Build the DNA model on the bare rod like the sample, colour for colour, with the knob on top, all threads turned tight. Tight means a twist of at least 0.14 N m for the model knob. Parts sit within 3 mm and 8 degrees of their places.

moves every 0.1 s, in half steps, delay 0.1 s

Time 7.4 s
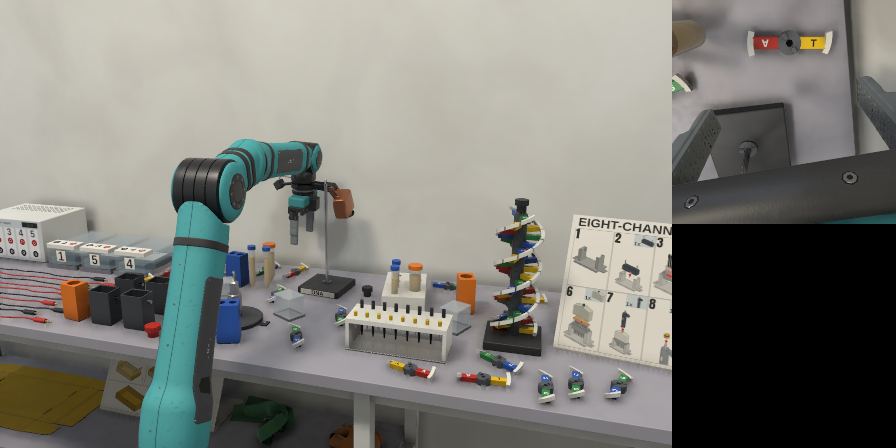C515 R474620669493599508537495593110

R473550524504526522500
R481528516504518516500
R492512506
hold
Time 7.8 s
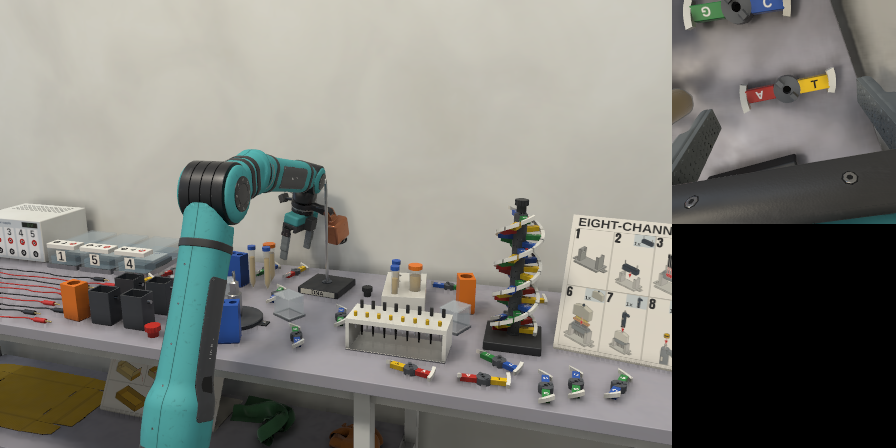C515 R469632675480597513555500584110

hold
hold
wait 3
R503496497
hold
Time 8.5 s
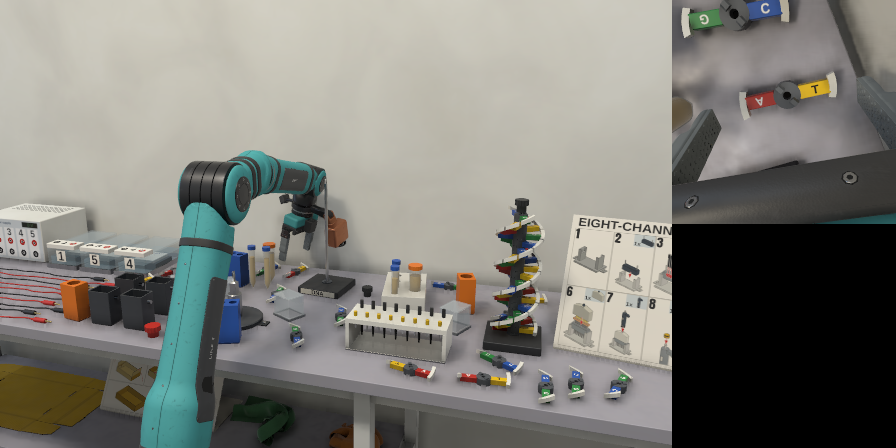C515 R469632675480597514555500583110

hold
hold
R501504496
R501514498
R499532498
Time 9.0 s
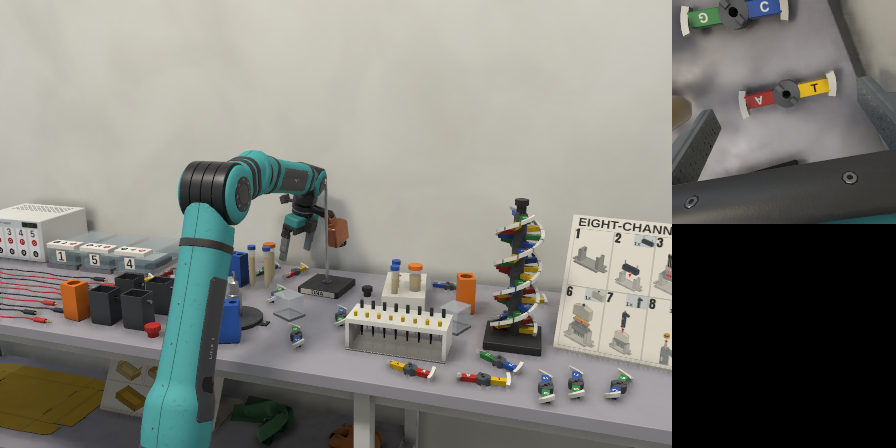C515 R469632675480597514555500583110

R499544498500498500500
R499552498
R499550498
R499538498
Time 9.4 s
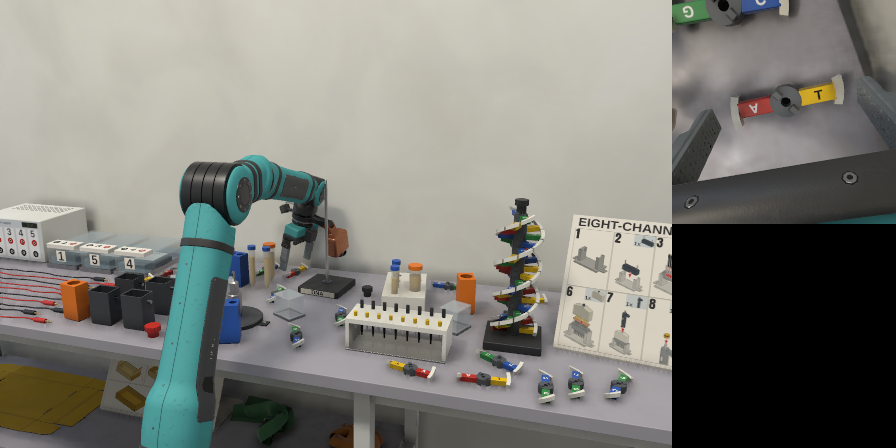C515 R469640675480597513554500584110

R499524498
R501510498
hold
hold
